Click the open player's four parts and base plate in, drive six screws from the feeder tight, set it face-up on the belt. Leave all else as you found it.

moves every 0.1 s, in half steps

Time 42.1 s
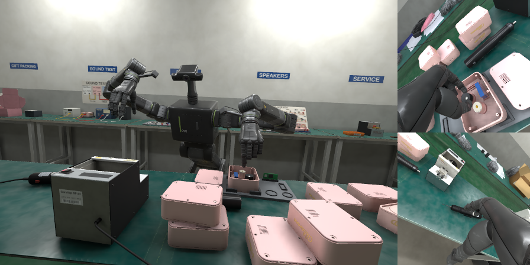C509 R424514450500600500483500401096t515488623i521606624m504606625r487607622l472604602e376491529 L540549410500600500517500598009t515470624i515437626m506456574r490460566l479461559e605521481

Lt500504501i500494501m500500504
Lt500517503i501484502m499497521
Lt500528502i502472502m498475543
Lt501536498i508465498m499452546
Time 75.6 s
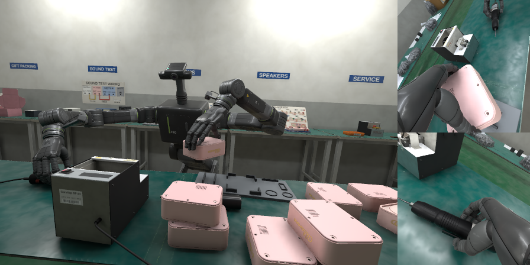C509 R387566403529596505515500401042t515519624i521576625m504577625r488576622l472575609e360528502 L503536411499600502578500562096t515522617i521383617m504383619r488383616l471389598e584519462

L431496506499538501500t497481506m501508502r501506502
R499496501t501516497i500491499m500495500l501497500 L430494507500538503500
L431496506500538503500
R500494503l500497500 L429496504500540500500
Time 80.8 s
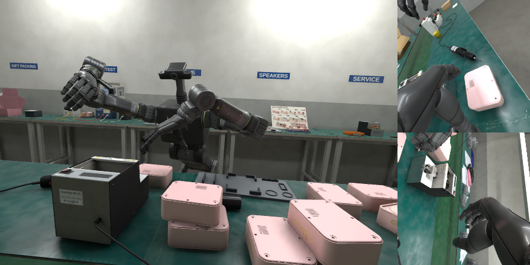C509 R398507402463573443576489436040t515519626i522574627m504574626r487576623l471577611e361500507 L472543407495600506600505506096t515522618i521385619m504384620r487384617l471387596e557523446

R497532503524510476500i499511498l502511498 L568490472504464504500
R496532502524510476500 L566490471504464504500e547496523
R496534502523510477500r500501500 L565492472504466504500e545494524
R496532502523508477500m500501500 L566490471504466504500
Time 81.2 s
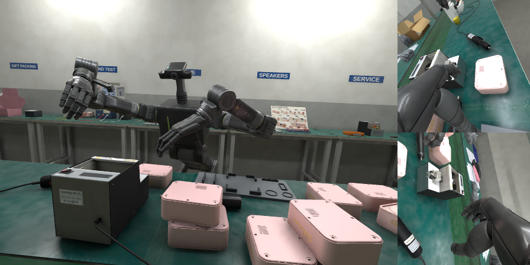C509 R398515403474588461569488428061t515509625i521585625m504585626r487586621l472588609e362502504 L487541400490599508594507534096t515522618i521385619m504384620r487384617l471387596e568523451

R496536502524508476500 L566492471504464504500
R496534502523510475500 L562490472504466504500
R496534502524510476500 L559490475503468503500
R496534502523510477500 L550492480503474503500
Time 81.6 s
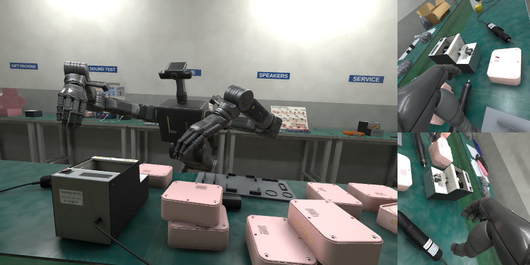C509 R398523403488597478562490422062t515509625i521585625m504585626r487586621l473588609e364506501 L500540394485599508583508555096t515522618i521385619m504384620r487384617l471387596e575523455

R496534502523510477500 L536494487501480501500
R496538502523508477500 L519496493
R496536502523508475500 L504496498500496500500
R495536503524510476500 L499496501
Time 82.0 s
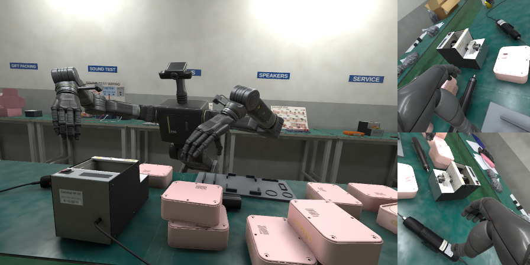C509 R398531404505600494555493417062t515509625i521585625m504585626r487586621l473588609e366510498 L503539392484598507579508561096t515522618i521385619m504384620r487384617l471387596e578523457

R495536503524510476500e515514484
R495540503523508477500
R493548502523508477500
R496562502517508481500
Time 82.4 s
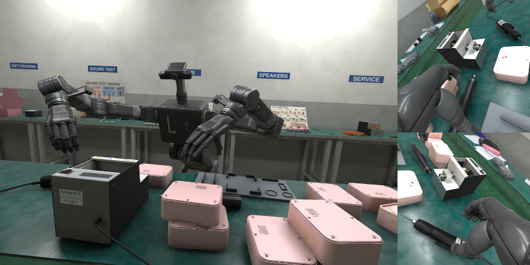C509 R397540404521597510549498413062t515509625i521585625m504585626r487586621l473588609e369513495 L503539393484598507579508561096t515522618i521385619m504384620r487384617l471387596e578523457

R497574503513506485500
R496568504
R497552503503502497500
R500526503
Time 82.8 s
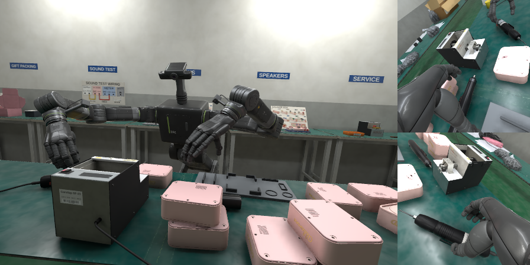C509 R397553404526596514547500412062t515509625i521585625m504585626r487586621l473588609e368521494 L503539393484598507579508561096t515522618i521385619m504384620r487384617l471387596e578523457

hold
hold
hold
R493516505t500502500i500499500m500499500r500499500l500499500
R489534506t500508500i500496500m500498500
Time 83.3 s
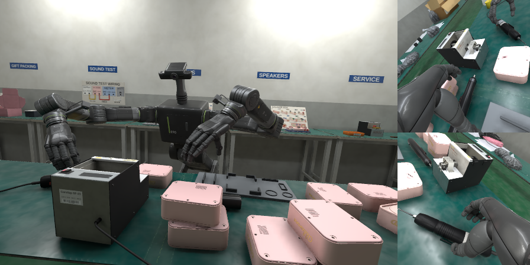C509 R397555405526596514547500412062t515509625i521585625m504585626r487586621l473588609e367523495 L503539393484598507579508561096t515522618i521385619m504384620r487384617l471387596e578523457

R491544508500502500500t500503500i500498500m500499500e493518505
R496542504i500498500m500498500r500498500l500498500
R499534504t500498500
R500526503t500501500i500497500m500497500r500497500l500498500
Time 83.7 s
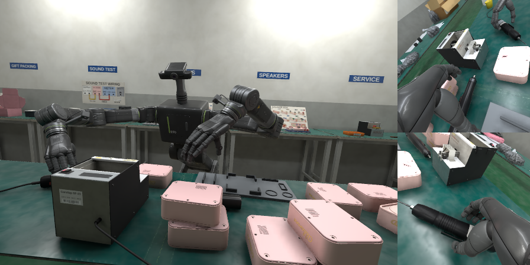C509 R396564405526596514546500411056t515512625i521583625m504583626r487584621l473585609e366527496 L503539393484598507579508561096t515522618i521385619m504384620r487384617l471387596e578523457

R500514503t500502500i500499500m500499500r500496500l500497500
R500510503t500508499i500496499m500498499l500497500
Rt500501500i500499500m500499500
Rt500507500i500495500m500497500
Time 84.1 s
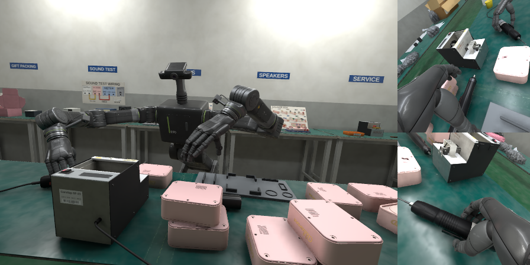C509 R396566405526596514546500411048t515517624i521579625m504581625r487580621l473582609e366528496 L503539393484598507579508561096t515522618i521385619m504384620r487384617l471387596e578523457

Rt500499500i500498500r500497500l500498500
Rt500502500i500499500m500499500
Rt500507499i500496500m500498500r500494500l500494500
Rt501514497i500493499m500496499r500497500l500496500
Rt501517497i500491499m500495499l500496500
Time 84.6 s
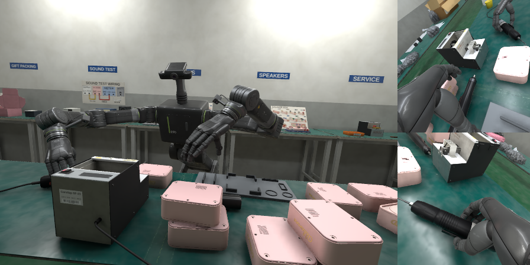C509 R396566405526596514546500411041t515520624i521576625m504577625r487577622l473577609e366528496 L503539393484598507579508561096t515522618i521385619m504384620r487384617l471387596e578523457

Rr500497500
Rt501516497i500490499m500496499l500497500
Rl500500499
hold
Rr500497499l500499500
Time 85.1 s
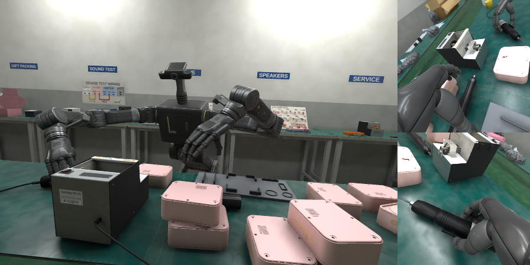C509 R396566405526596514546500411041t516520624i521576625m504576625r487576621l472575609e366528496 L503539393484598507579508561096t515522618i521385619m504384620r487384617l471387596e578523457

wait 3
R500492503
R500488503
R500478503
R500468503
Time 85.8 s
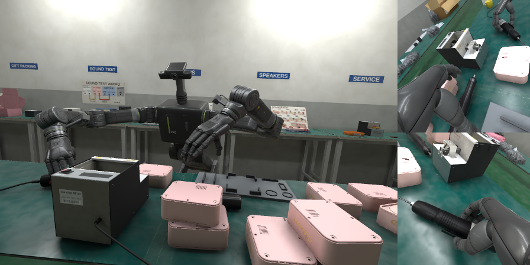C509 R396565405526596514546500411041t516520624i521576626m504576625r487576621l472575609e366528496 L503540392484598507579508561096t515522618i521385619m504384620r487384617l471387596e578523457

R500456503
R500450503
R499448501
R499456501t499517496m500497500r501498500
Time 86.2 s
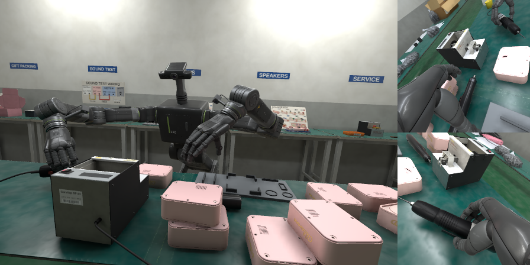C509 R396558405526596514546500411041t516520624i521576626m504576625r487576621l472575609e366524496 L503539393484598507579508561096t515522618i521385619m504384620r487384617l471387596e578523457

R500472503
hold
hold
hold
R500480503493496507500
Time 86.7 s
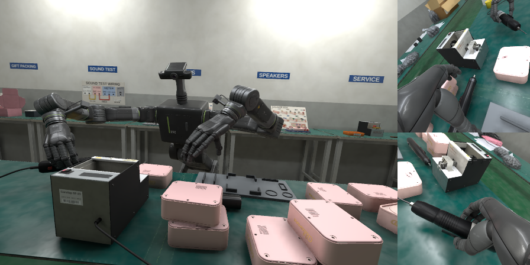C509 R396554405526596514546500411041t515521624i521576626m504576625r488576622l472576609e367522495 L503539393484598507579508561096t515522618i521385619m504384620r487384617l471387596e578523457

R502460504484492515500
R505440507479488521500e491466510
R505434507475486526500e490462515
R506434505473486527500e492464512
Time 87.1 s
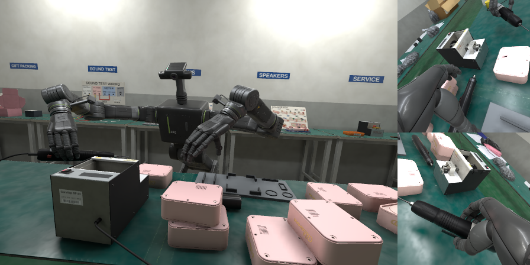C509 R396545405512599502553496415041t515521624i521576626m504576625r488576622l472576609e364517498 L503539393484598507579508561096t515522618i521385619m504384620r487384617l471387596e578523457

R507436504473486527500e495470512
R510438504475486526500e498472509
R511436502473486527500e498472511
R509436502473486527500e498474511
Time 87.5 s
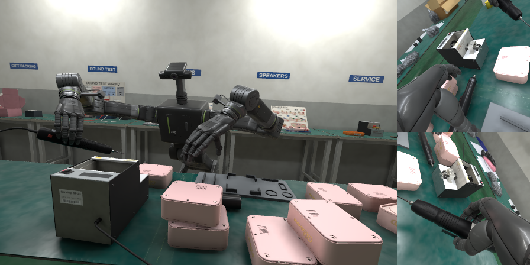C509 R397534405496599487561492421041t515521624i521576626m504576625r488576622l472576609e363510501 L503539393484598507579508561096t515522618i521385619m504384620r487384617l471387596e578523457

R509436502472486526500e499474507
R509436502473486527500e501474508
R510438504473486527500
R510438504475486526500
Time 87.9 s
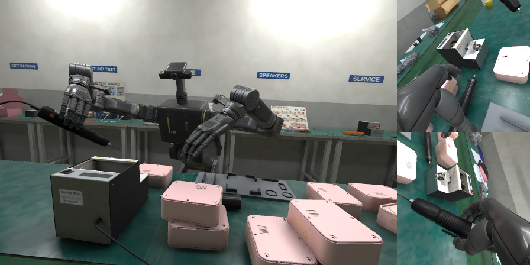C509 R398521404478591465571491430041t515521624i521576626m504576625r488576622l472575609e362505503 L503539393484598507579508561096t515522618i521385619m504384620r487384617l471387596e578523457

R509440502473484527500
R510440501473486527500
R514442502473486527500
R521446500472486526500
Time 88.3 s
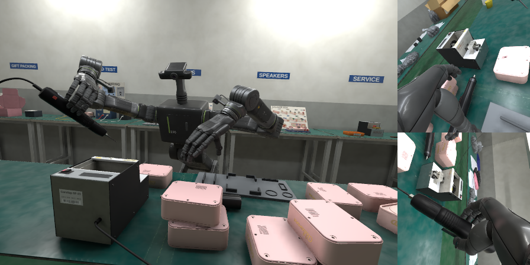C509 R400510403467579449578493438041t516521624i521576626m504576625r488576622l473575609e362501504 L503539393484598507579508561096t515522618i521385619m504384620r487384617l471387596e578523457

R527450497472486526500
R538456494473486527500e511482497
R550464491473486527500
R571474486473486527500
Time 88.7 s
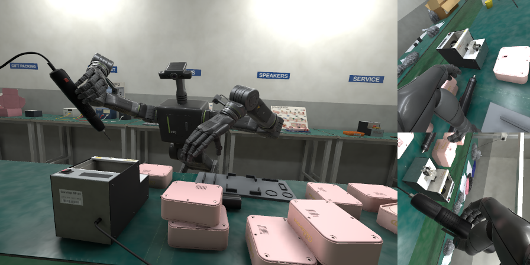C509 R406501400460561432585497447041t516521624i521576626m504576625r488576622l473575609e364498504 L503539393484598507579508561096t515522618i521385619m504384620r487384617l471387596e578523457

R591486482475486526500
R603496477476486524500
R608502475479488521500e554490457
R609506477480490520500
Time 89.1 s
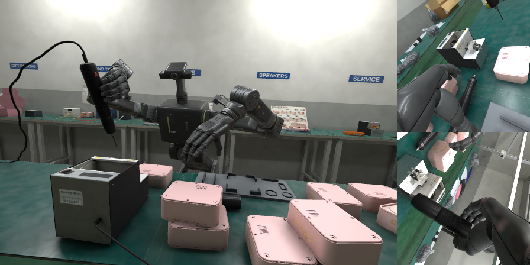C509 R427498394458539418590505456040t516521624i521576626m504576625r488576622l473575609e373496497 L503540392484598507579508561096t515522618i521385619m504384620r487384617l471387596e578523457

R605504478480490520500
R585502482483490517500
R562502488487492512500t498516497i499490498m501497499l500499500
R532500494492496506500
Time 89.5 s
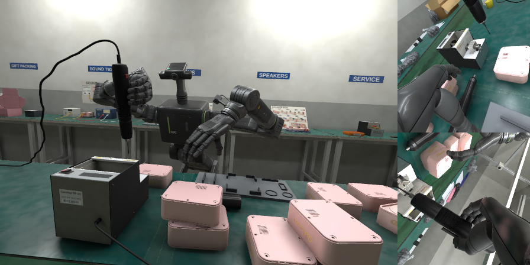C509 R445499389459524412591511461040t516521624i521576626m504577625r488576622l473575609e383496489 L503539392484598507579508561096t515522618i521385619m504384620r487384617l471387596e578523457

R510498501
hold
hold
hold
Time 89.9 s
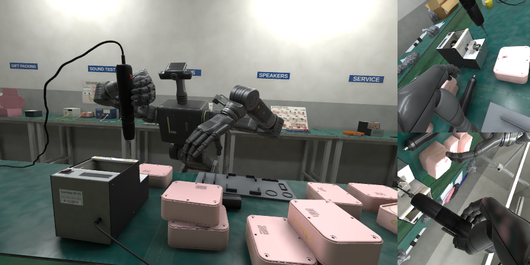C509 R447499389460523411591512461040t516521624i521576625m505577625r488576622l473574609e384497488 L503539393484598507579508561096t515522618i521385619m504384620r487384617l471387596e578523457

hold
hold
R499494504
hold
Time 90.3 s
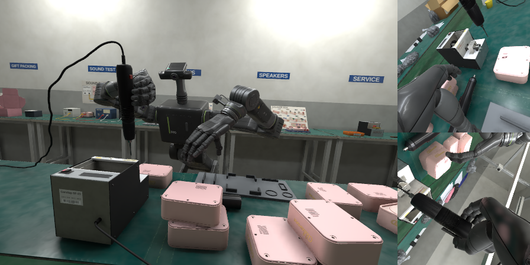C509 R447500389460523411592512461040t516521624i521576625m505577625r488576622l473574609e384497488 L503539392484598507579508561096t515522618i521385619m504384620r487384617l471387596e578523457

hold
Rt497515496l500499500
hold
hold
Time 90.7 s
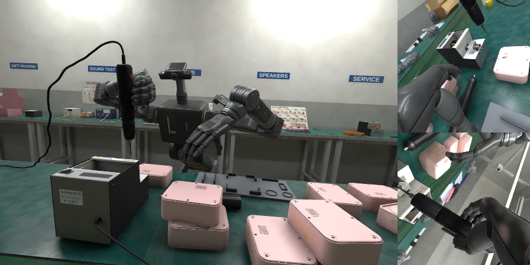C509 R447499389460523411592512461041t516521624i521576625m505577625r488576622l473573609e384496489 L503539393484598507579508561096t515522618i521385619m504384620r487384617l471387596e578523457

hold
hold
hold
hold
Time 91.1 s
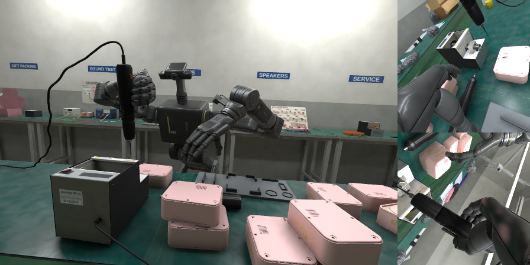C509 R447499389460523411592512461041t516521624i521576625m505577625r488576622l473573609e384496489 L503539392484598507579508561096t515522618i521385619m504384620r487384617l471387596e578523457

R500502503492500501500
R501508499484500500500
R502516494477500499500
R502516489473500497500
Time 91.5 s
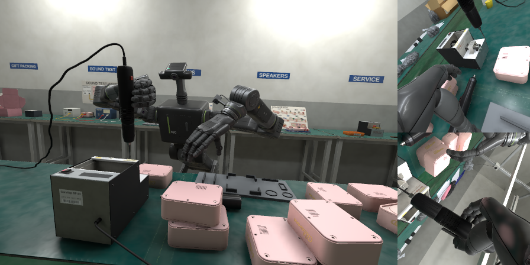C509 R447501388460517410591509461041t516521624i521576625m505577625r488576622l473573609e383501488 L503539393484598507579508561096t515522618i521385619m504384620r487384617l471387596e578523457

R506518484477500499500
R504516480
R503506487
R500500497
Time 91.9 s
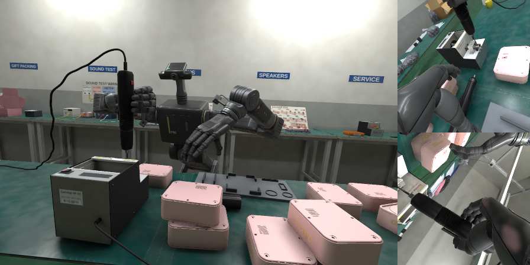C509 R448505384460507409591503460041t516521624i521576625m505577625r488576622l473573609e384508485 L503540392484598507579508561096t515522618i521385619m504384620r487384617l471387596e578523457

hold
hold
hold
R500498503t496515497
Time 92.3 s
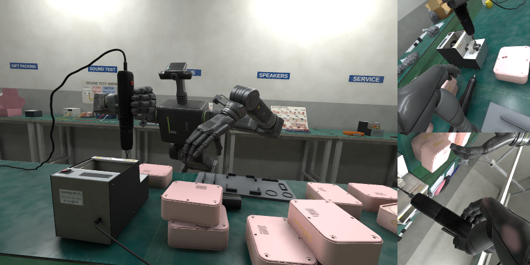C509 R448505384460507409592503460041t516521624i521576625m505577625r488576622l473573609e384508485 L503539392484598507579508561096t515522618i521385619m504384620r487384617l471387596e578523457

R500500503
R500502503
R500502503
hold
